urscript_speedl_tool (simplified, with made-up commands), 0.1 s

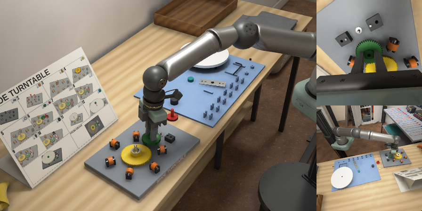R -35 941 1064, -8 100 -4, 48 0 -88, 22. Base. Camera 1003, -1 61 79, 100 1 0

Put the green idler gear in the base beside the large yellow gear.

speedl(in_tool([0.005, 0.001, 0.044, -0.05, 0.00, -0.01]), a=5)
rq_move(255)
set_base([0.000, 0.000, 0.00])
